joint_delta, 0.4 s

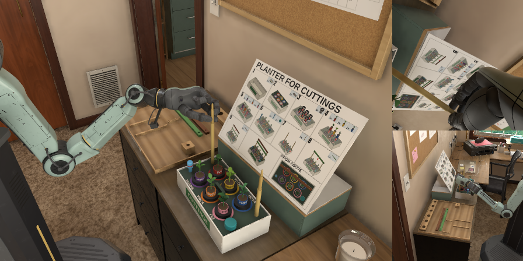R joints 60 9 117 -55 -50 -47, 197 -593 1018, -72 -69 1, 69 -72 3, 4, tips 20 43 149, 30 65 150, 7 66 149, -14 52 67. Torso joints 546. Base. Camera -651 -656 1604, 79 10 -60, 11 -99 -2

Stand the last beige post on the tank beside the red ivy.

R499482468461526554496t503514495i499491496m500494497r500500500 B500500500
